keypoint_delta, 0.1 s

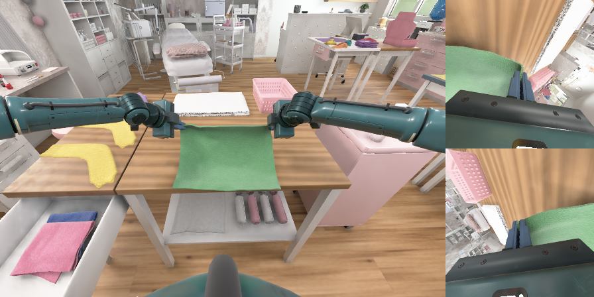R 180 352 542, -7 71 70, 1 70 -71, 3. L -148 349 540, 36 66 65, -2 -70 72, 3. Base. Head 0 40. Camera 1281, 0 64 77, 100 0 0

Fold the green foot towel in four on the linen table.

R501513521499503498499496504 L500512522501504496501498502 B500500500
